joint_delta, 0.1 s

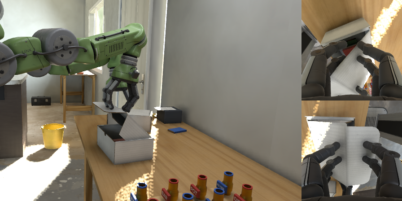R joints -22 9 84 14 109 165 -54, 490 -18 189, -21 -1 -98, -98 -3 21, 47, tips 18 -32 147, 18 32 147, -18 32 147, -18 -32 147. L joints -2 -4 77 35 146 135 -66, 545 112 136, 1 -27 -96, 92 -37 11, 20, tips 19 18 146, 18 -18 147, -18 -19 147, -18 20 147. Torso joints 757. Base. Camera 159 -860 372, 47 86 -17, 88 -47 6

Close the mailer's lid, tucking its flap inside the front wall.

R505518492474511500499501t500500500i500500500m500499500r500500500 L500498501499497500499501t500500500i500500500m500507498r500487496 B500500500
